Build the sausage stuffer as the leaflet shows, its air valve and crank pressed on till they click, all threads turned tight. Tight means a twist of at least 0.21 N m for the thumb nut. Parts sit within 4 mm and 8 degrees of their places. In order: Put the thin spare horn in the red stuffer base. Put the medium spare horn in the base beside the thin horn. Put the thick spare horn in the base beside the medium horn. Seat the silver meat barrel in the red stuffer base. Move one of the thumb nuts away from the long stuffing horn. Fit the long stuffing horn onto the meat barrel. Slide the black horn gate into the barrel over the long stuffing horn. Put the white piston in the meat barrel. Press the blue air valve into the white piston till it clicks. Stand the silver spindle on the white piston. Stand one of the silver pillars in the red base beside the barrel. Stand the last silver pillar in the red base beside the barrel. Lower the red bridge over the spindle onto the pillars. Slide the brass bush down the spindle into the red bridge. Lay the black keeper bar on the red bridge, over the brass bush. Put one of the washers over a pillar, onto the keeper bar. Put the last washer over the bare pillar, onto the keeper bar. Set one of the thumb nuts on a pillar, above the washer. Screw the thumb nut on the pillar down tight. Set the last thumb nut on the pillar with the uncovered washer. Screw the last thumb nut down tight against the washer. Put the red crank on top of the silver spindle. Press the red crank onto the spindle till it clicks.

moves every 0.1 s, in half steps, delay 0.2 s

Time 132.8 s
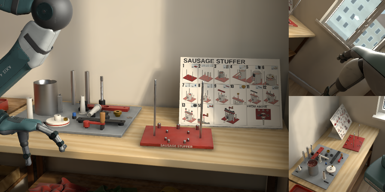C515 R433610508548588495586452482096t515488623i521606624m504606625e444514502

hold
Rm500498500
Ri498500500m500481499
Ri496500500m500456485
Ri495500500m501444462
Rm502458456
Ri498500500m502481468
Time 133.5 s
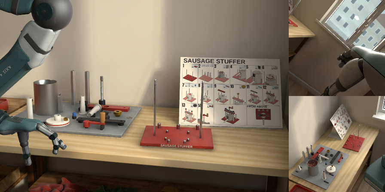C515 R433610508548588495586452482086t515488623i518605624m504574618e444514502

hold
Rm501498493
Rt500501500i499499500m500500495
R510492507499496502500t500511501i499489501
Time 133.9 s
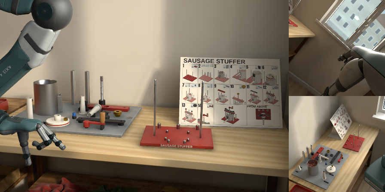C515 R433610508548588495586452482071t515488623i516605624m506544579e444514502

R528478519497490503500t500514501
R548460534494482505500t500515501i500485501
R562448549492476506500t500513500i500487500
R567442561491472508500t500513500i500487500
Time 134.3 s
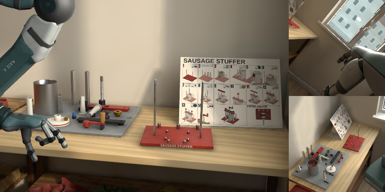C515 R437607511547588496588453487055t515499624i515595625m506544574e446510505

R565442566491472508500t500513500i500489500
R562442571492472506500t500512500i500488500
R559442575492472506500t500510500i500493500
R555442580492472506500i500495500
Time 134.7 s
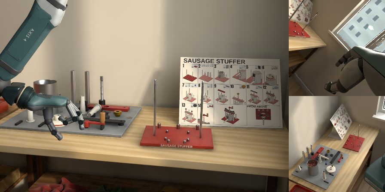C515 R449598521543590499590457504035t515512624i515581625m506544574e448487517

R550444582492474506500t500502500i500497500
R547444586492474506500t500498500i500499500
R542444586492474506500t501506499i501491499m500500499
R537446591491474503500t500501500i500498500m500499500
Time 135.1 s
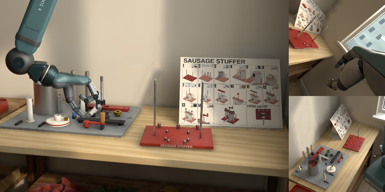C515 R461585538539592501589462527021t515522624i515572625m506544574e442464530

R534448594491474503500t501510498i501490498m500500498
R529448595492474504500t499499500i499503500m500500501
R524448598492476504500
R520448598493476502500i499505501m500500501
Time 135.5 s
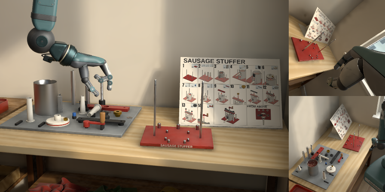C515 R469574556536593502583467545013t516526624i516566624m506543573e432447539

R516450597493476502500
R511456587493480502500
R506466569493484502500
R501480544496490501500
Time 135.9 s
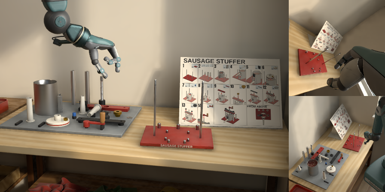C515 R473564575534594502575472560018t515523624i515571625m506543574e421436545

R500490521
hold
R499500502
R499502502500500500500
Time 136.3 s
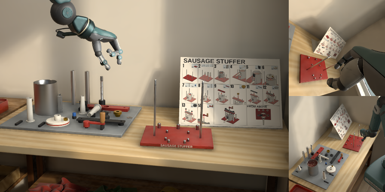C515 R474560583533594502571474565019t515523624i515571625m506543574e416433547

hold
R500500500 B502500498
B510500488
R500500500 B525499470
R503502503 B539498453
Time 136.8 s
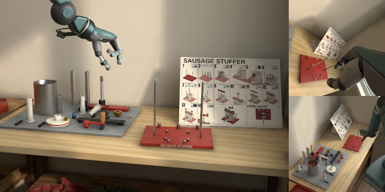C515 R474560583533594502571474565019t515523624i515571625m506543574e416433547

B545498445
R508504502 B542498450
R499498496 B531499463
B515500483
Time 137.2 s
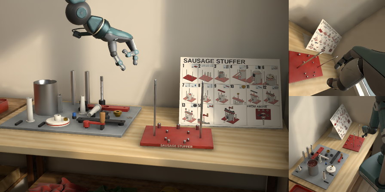C515 R490560580533594498578474557019t515523624i515571625m506543574e429433551

R492496498 B503500504
B499500523
B499500540
R501502504 B500500553
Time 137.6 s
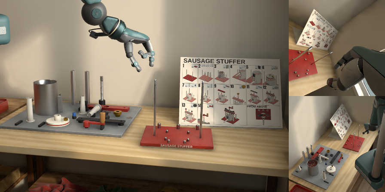C515 R500560578533594496582474552019t515523624i515571625m506543574e436433553

R501502504500500500500 B500500564
B500500572
R498498499 B500500576
B500500575
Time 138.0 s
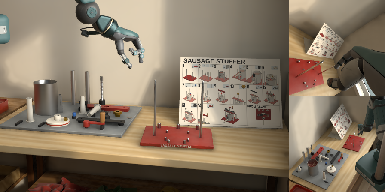C515 R490560596533594501574474562019t515523624i515571625m506543574e431433562

B500500570
B500500561
B500500550
B500500536
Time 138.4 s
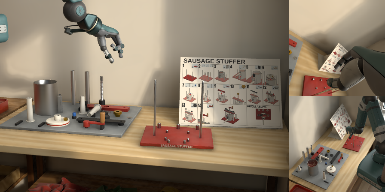C515 R471560620532594508559474576019t515523624i515571625m506543574e421433574

B500500519
R503500499
hold
hold
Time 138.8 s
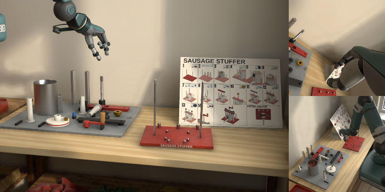C515 R460560630531594511550474582019t515523624i515571625m506543574e414433580

hold
hold
R500502500
R500510500e500510500
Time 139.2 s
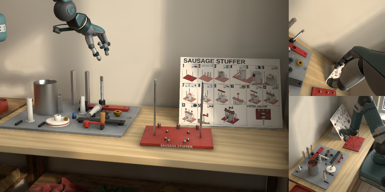C515 R460560630531594511550474582019t515523624i515571625m506543574e415433580

R500522500e500522500
R500534500e498534499
R500540500e500542500
R500550500e503548503
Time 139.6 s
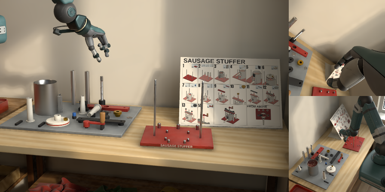C515 R460562630531594511550474582019t515523624i515571625m506543574e415435580

R500556500e506552506
R500552500e503550505
R500544500e500544500
R498542499e498542499
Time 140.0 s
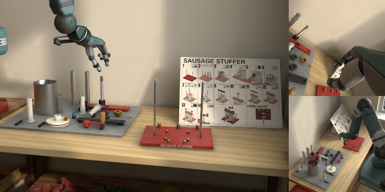C515 R460572630531594511550474582019t515523624i515571625m506543574e415445580

R498544499e500544500
R500542500e498542499
R502542501e500542500
R500542500e500542500
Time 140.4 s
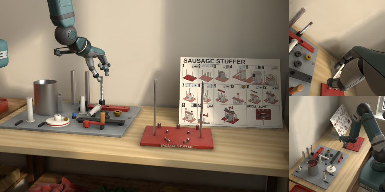C515 R460582630531594511550474582019t515523624i515571625m506543574e415454581

R500540500e498542499
R500542500e499542497
R501544498e500544500
R501546498e502546501
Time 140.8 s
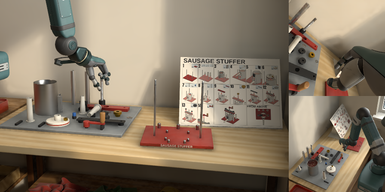C515 R460590630531594511550474582019t515523624i515571625m506543574e415463580

R500544500e500544500
R500542500e498542499
R500542500e498542499
R500544500e500544500
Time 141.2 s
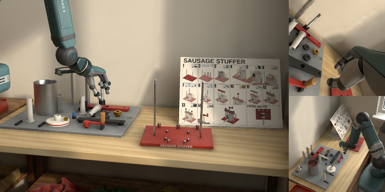C515 R460599630531594511550474582019t515523624i515571625m506543574e416472580

R500544500e500544500
R500544500e500544500
R500538500e497540497
R500530500e494534494
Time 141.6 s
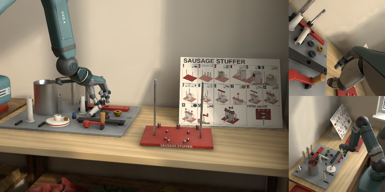C515 R460608630531594511550474582019t515523624i515571625m506543574e415481580

R500518500e495522494
R500510500e499510497
hold
hold
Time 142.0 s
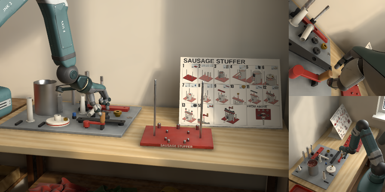C515 R460615630531594511550474582019t515523624i515571625m506543574e415487579

hold
R500474500498500499500
R499442502496498499500
R497412510496494499500
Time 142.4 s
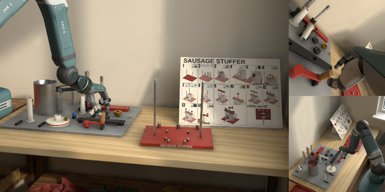C515 R460615630531594511550474582019t515523624i515571625m506543574e415488579

R493400521494492500500
R486400544492486500500
R480412565492482500500
R471438587492478500500
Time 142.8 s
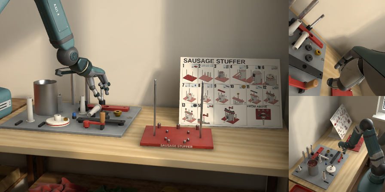C515 R459597633531595509547476585019t515523624i515570625m506543574e406477571

R465462600492476500500
R456484608492476500500
R448494605494476500500
R440500605496476499500
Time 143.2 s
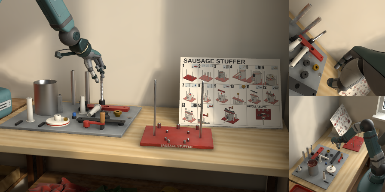C515 R454585650531595508533482593019t515523624i515570625m506543574e398473570

R435500603496476499500
R431502600496476499500
R428500597496476499500
R425500594496478499500
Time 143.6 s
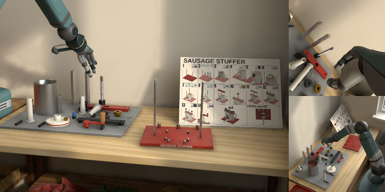C515 R443585671530595509516486598019t515523624i515570625m506543574e396478579

R422500591496478499500
R416500587497478497500
R413500584497478497500
R410502581497478497500
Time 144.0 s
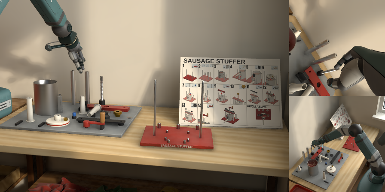C515 R428585690530595510501490599019t515523624i515570625m506543574e393484588

R411504577496478499500
R408510574497480497500
R407520570497480497500
R410540562495480496500
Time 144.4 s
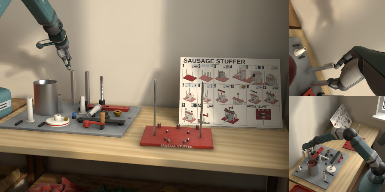C515 R411585707530595511485493599019t515523624i515570625m506543574e387491597

R416558554495480496500
R433580540495484496500
R452594527497488497500
R473588513499492497500
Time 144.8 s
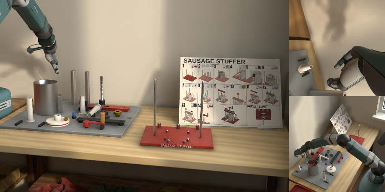C515 R396593718531594512473497596019t515523624i515570625m506543574e381502607

R486568504499496497500
R496536501
hold
R498500499
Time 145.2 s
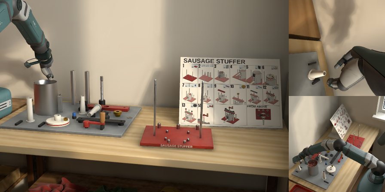C515 R389611722532594511467500594019t515523624i515570625m506543574e379514613

R498500499500500500500
R500504500
R499522502
R499542502
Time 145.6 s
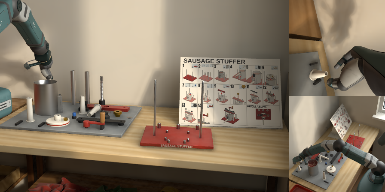C515 R389611722532594511467500594019t515523624i515570625m506543574e379516614

R497548501
R500540500
R500522500
hold
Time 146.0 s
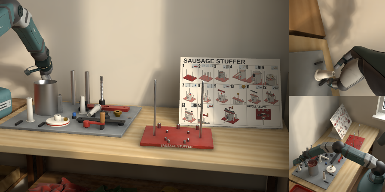C515 R389619722532594511467500594019t515523624i515570625m506543574e379520616

hold
Rt500505500i500495500
hold
Ri500495500
Rt500503500i500495500
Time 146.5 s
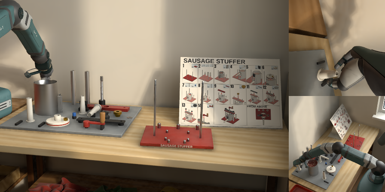C515 R389621722532594511467500594018t515524624i515570625m506543574e379522616

Rt500503500i500495500
Rt500503500i500495500
Rt500503500i501495500
Rt500503500i501495500
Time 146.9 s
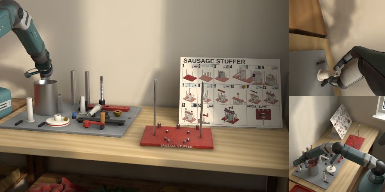C515 R389621722532594511467500594009t515529624i515563626m506543574e379522616

Rt500501500i501494500
Rt500504499i500495498
Rt501510497i501490496m500500497
Rt502516495i503486494
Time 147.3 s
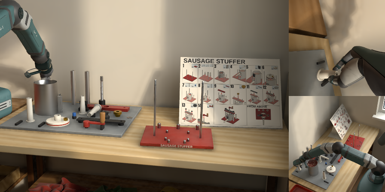C515 R389621722532594511467500594006t515530624i516559626m506543574e379522616

Ri502487495m500500497
Rt502516495i502486495m500500497
Rm500500497
Rm500500497
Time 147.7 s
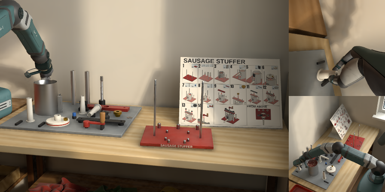C515 R389621722532594511467500594004t515532624i517557625m506543571e379522616

Rm500500497
R500496500
R500476500m500500497
R500448500
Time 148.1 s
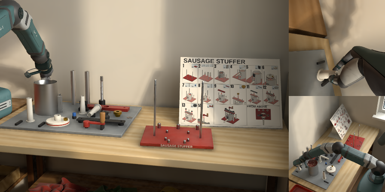C515 R389621722532594511467500594004t515532624i516557625m506544567e379522616

R500416500m500500497
R501396498
R501384498
R504382499m500501499
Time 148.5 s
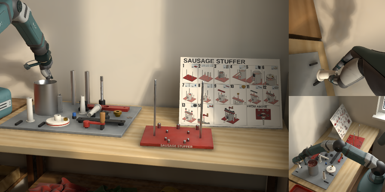C515 R389609722532594512467500594004t515532624i516558625m507544564e379516614

R520384498500502500500
R540392493500506500500
R563408486500510500500
R583426482498512499500
